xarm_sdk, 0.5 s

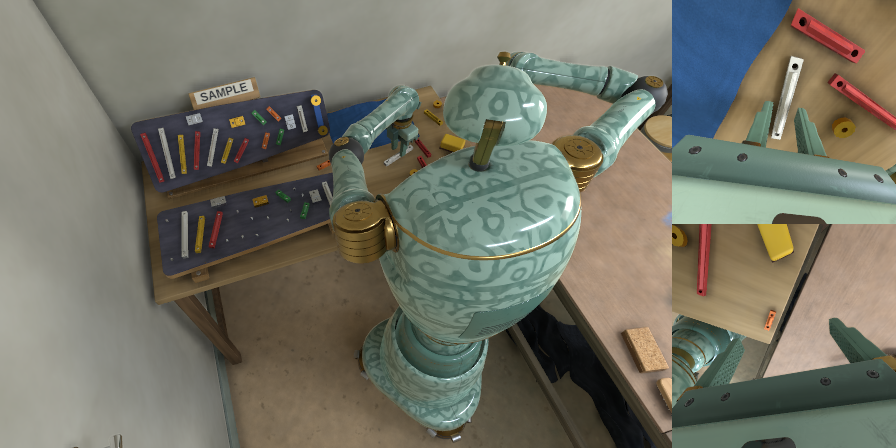R 389 -311 175, 1 1 -100, 56 -83 0, 110. L 530 -63 37, -1 -1 -100, -95 -32 1, 30. Base. Camera -357 405 1120, 53 -14 -84, -32 -94 -5
right.set_servo_cartesian([388.8, -310.8, 175.3, 180.0, -0.7, 34.2])
right.set_gripper_position(850)
left.set_servo_cartesian([530.4, -62.9, 37.3, 179.5, -0.2, -71.2])
left.set_gripper_position(228)
base.move(0.0, 0.0, 0.0)

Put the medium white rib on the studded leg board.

right.set_servo_cartesian([388.7, -310.8, 175.3, 180.0, -0.7, 34.2])
left.set_servo_cartesian([530.7, -64.1, 13.5, 179.9, 0.0, -71.2])
